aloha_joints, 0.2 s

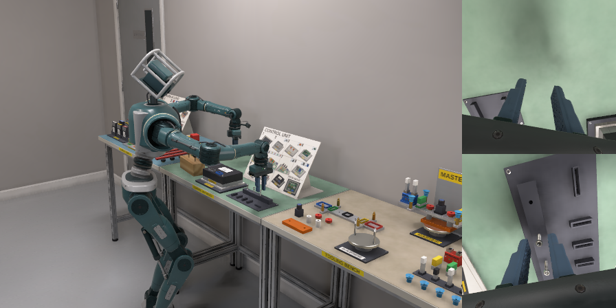R joints 76 58 -81 89 -98 87 -83, 493 -346 62, 0 0 -100, -91 -41 0, 25. L joints 94 44 -98 93 -88 83 -132, 501 216 104, 1 -1 -100, -1 -100 1, 35. Torso joints 406. Base. Camera -132 -2459 880, 21 94 -28, 98 -22 0
[1.633, 0.763, -1.719, 1.616, -1.529, 1.453, -2.299, 0.32, 1.326, 1.016, -1.419, 1.562, -1.703, 1.510, -1.450, 0.23, 0.406, 0.000, 0.000, 0.000]

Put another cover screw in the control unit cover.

[1.633, 0.763, -1.719, 1.616, -1.529, 1.453, -2.299, 0.32, 1.325, 1.019, -1.418, 1.567, -1.703, 1.510, -1.447, 0.00, 0.406, 0.000, 0.000, 0.000]
